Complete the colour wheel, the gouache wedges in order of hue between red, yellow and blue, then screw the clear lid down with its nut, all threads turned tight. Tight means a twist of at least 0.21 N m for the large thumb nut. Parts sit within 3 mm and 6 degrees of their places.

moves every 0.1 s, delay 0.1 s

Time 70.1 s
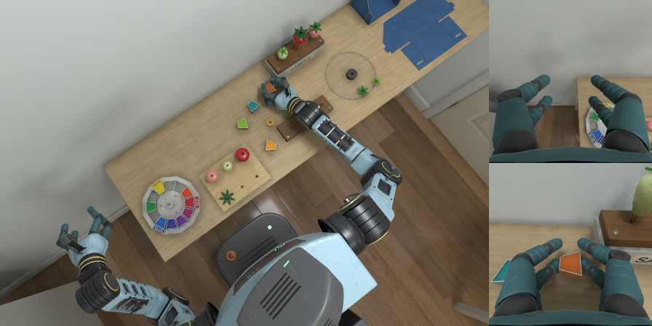C579 R526792380443545569577500563023t519480630i519519630m481523631r481476631e604746284 L397722254453558567582500557058t519537631i519463631m481463631r481537631e447758194

R500476497e509491503
R496461488500499500500m500498500e515489499
R492452476500497500500r500504500e518490494
R485455460500495500500e516497485
R478465446500494500500m500497499e511503478
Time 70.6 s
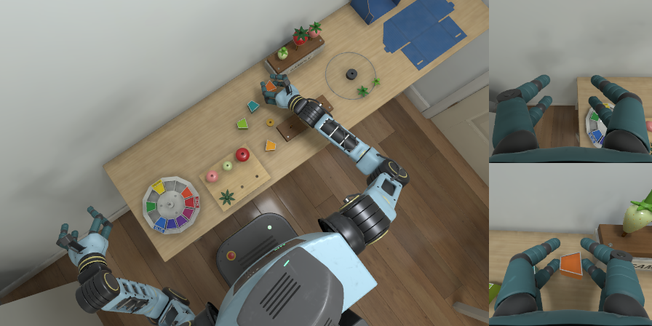C579 R524779375442546568576500565028t519478631i519522631m481524632r481477632e610743282 L397722255453558567582500557058t519537631i519463631m481463631r481537631e447758194

R472478436500493500500e505510473
R468487433500492500500m500496499e499514471
R465493433501492501500m500496499r500504499e493517471
R462497434501492501500e488518472
R459499435500492500500m500495499
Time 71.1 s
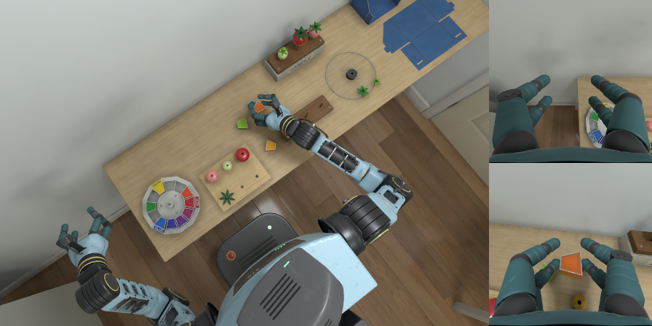C579 R511771347436545561569500572028t519478631i519522631m481524631r481477632e609749269 L396722254453558567582500557058t519537631i519463631m481463631r481537631e447758194

R457499436500492500500r500504498
R454499439500491500500
R452499441500491501500m500495499e470518480
R449499444500491501500e466517483
R447499445499491501500m500494499e462516484
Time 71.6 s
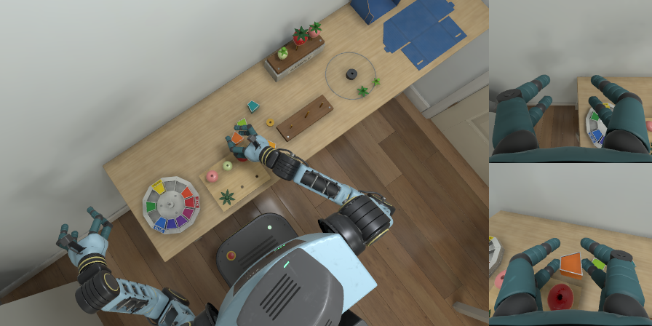C579 R490771321429545554560500580028t519478631i519522631m481524631r481477631e597758258 L396722254453558567582500557058t519537631i519463631m481463631r481537631e447758194

R445499448499491500500e458515486
R443499450500491500500r500505499e455513487
R441500453500492500500m500494498e453510489
R440503455500492501500
R439508458500492500500
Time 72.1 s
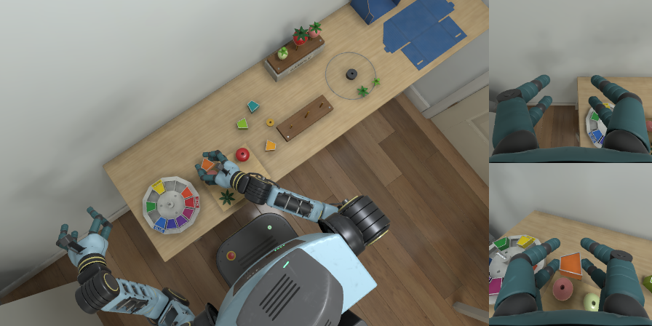C579 R467771301424546546551500586028t519478631i519522631m481523631r481476631e580763253 L396722254453558567582500557058t519537631i519463631m481463631r481537631e447758194

R442515463500492500500r500506499
R457525473499494500500
R475532484499496501500e484499500
R491526493r500507499e495500502
hold
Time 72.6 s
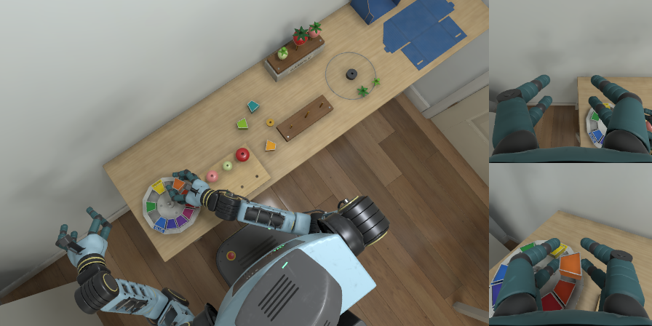C579 R444778287420545539543500590028t519478631i519522631m481523631r481476631e563763249 L396722254453558567582500557058t519537631i519463631m481463631r481537631e447758193

R501504499500499500500
hold
Rm500494499r500507498
hold
hold
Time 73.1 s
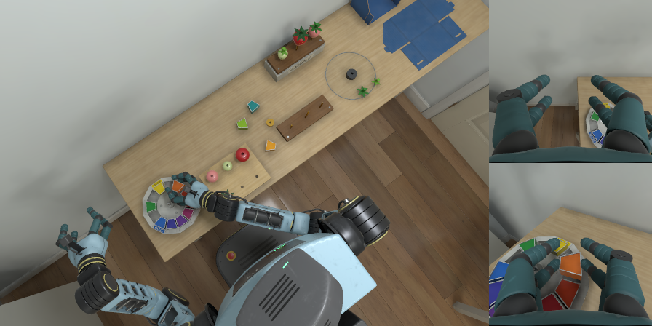C579 R444782286419545537542500591028t519478631i519522631m481523631r481477631e563763250 L396722254453558567582500557058t519537631i519463631m481463631r481537631e447758194

R502500501r500507498
R502500501
R502500501m500493498r500507498
hold
Rm500492498
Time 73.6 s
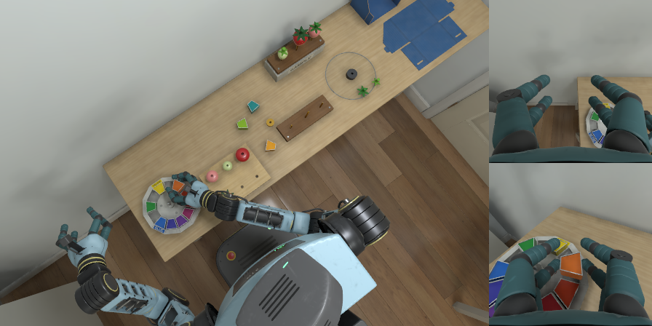C579 R444782286419545537542500591028t519478631i519522631m481523631r481477631e563763250 L396722254453558567582500557058t519537631i519463631m481463631r481537631e447758194

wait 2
R501506499499500500500
R501512499499500499500m500492498
R501515500
R501513500m500491498
R502512500
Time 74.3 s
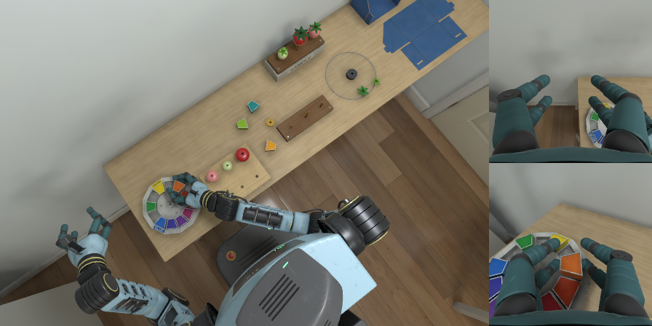C579 R444786286419546537542500591028t519478631i519522631m481523631r481477631e563763250 L396722254453558567582500557058t519537631i519463631m481463631r481537631e447758194

R502510500
R502507500
hold
hold
Rr500508498
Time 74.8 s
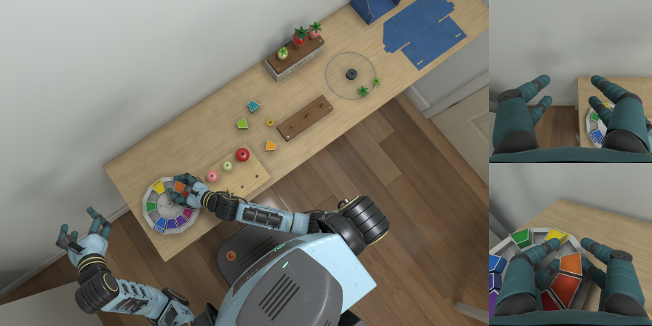C579 R444790286419546537542500591028t519478631i519522631m481523631r481477631e563763249 L396722254453558567582500557058t519537631i519463631m481463631r481537631e447758194

R501499499m500491498
Rt500493500i500507500m500497498r500502498
Rt500490500i500510500m500502499r500496499
Rm500504499r500495499
Rm500505499r500494499
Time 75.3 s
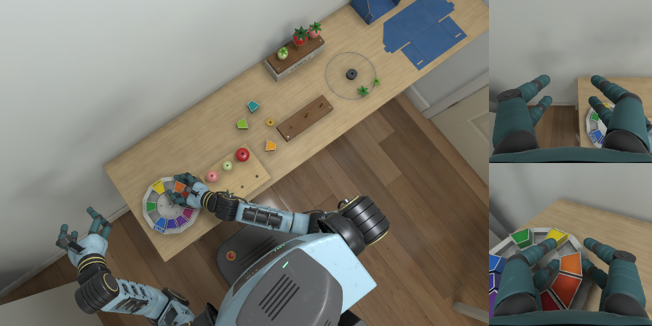C579 R444790286420546537542500591041t519471631i519528631m481524631r481475630e563763249 L396722254453558567582500557058t519537631i519463631m481463631r481537631e447758194

Rm500506500r500494500
Rm500506501r500495501
R501499500
R501494500
R501487500
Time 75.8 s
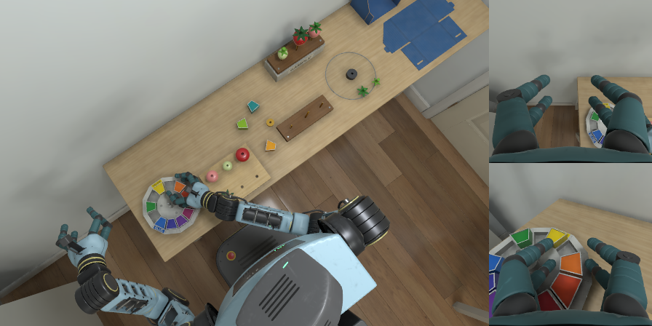C579 R444789286420546537542500591047t519468631i519532631m481531631r481468631e563763249 L396722254453558567582500557058t519537631i519463631m481463631r481537631e447758194

R501476500
R501466500e499500506
R501458500
R501457500
R501469500
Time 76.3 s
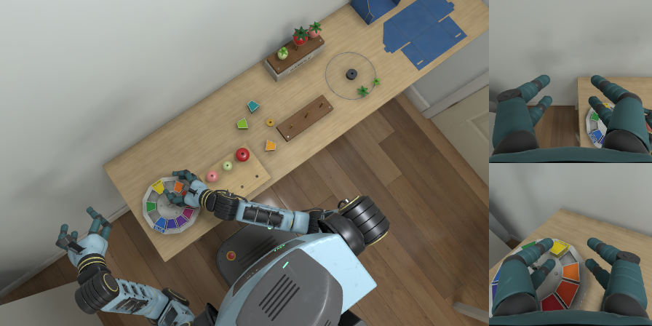C579 R444775286420547537542500591047t519468631i519532631m481532631r481468631e562763251 L396722254453557567582500557058t519537631i519463631m481463631r481537631e447758193

R501484499
hold
R502498500
hold
B501499500
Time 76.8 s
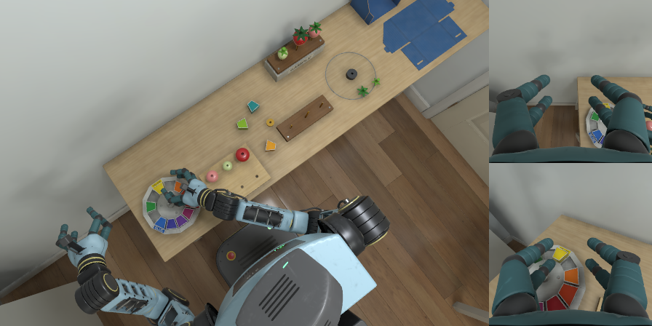C579 R444771286420546537542500591047t519468631i519532631m481532631r481468631e561763251 L396722254453558567582500557058t519537631i519463631m481463631r481537631e447758193

B508494500
B519485501
B530476501
B535473501
B533475501
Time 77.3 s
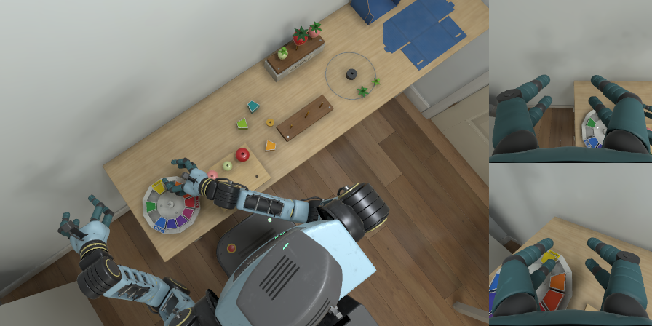C579 R445771301419546537542500591047t519468631i519532631m481532631r481468631e562763265 L397722269453557567582500557058t519537631i519463631m481463631r481537631e448758208

B523482501
B510492501
hold
hold
hold
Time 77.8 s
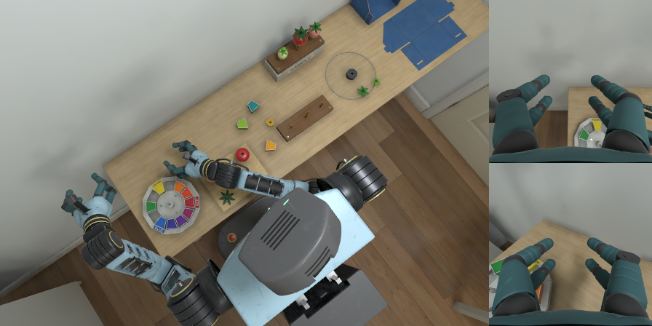C579 R445771307419546537541500591047t519468631i519532631m481532631r481468631e562763273 L397722274453557567582500558058t519537631i519463631m481463631r481537631e448758215

hold
hold
hold
hold
hold
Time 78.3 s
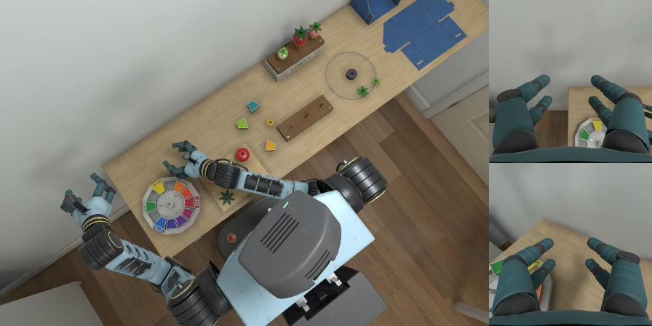C579 R445771308419546537541500591047t519468631i519532631m481532631r481468631e562763273 L397722276453558567582500558058t519537631i519463631m481463631r481537631e448758215

hold
hold
R514500504499492499500
R529500507499482498500
R543499510499472496500
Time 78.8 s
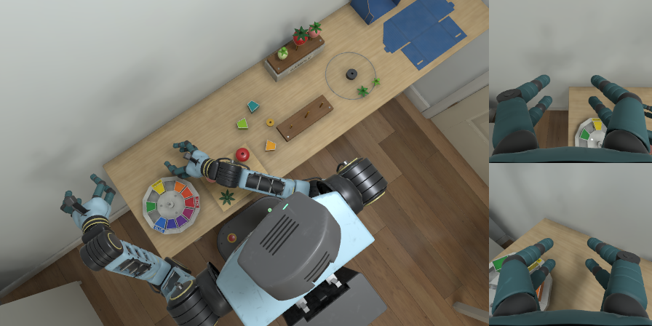C579 R448771309417548529534500594048t519468631i519532631m481532631r481468631e567764279 L397722276453557567582500558058t519537631i519463631m481463631r481537631e448758215

R551499512499467495500
R556499513500464494500
R557499513500462494500
R557499514500462494500
R557499514500463494500
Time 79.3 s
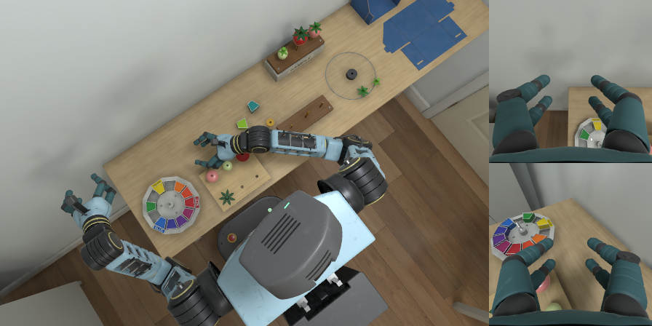C579 R472772313418555485481499598048t519468631i519532631m481532631r481468631e592749313 L397722276453557567582500557058t519537631i519463631m481463631r481537631e448758215

R557499514501463495500
R557499513502462495500
R556500512502462496500
R556502511502462496500
R556504511503462496500
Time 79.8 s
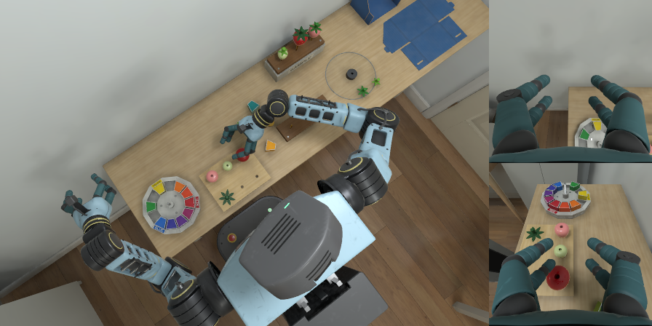C579 R497773317442562447432500573048t519468631i519532631m481532631r481468631e602734323 L397722276453557567582500557058t519537631i519463631m481463631r481537631e448758215

R557507510504461497500
R558512510505461497500
R556518509504463497500
R546526508504470497500
R533530506503478498500
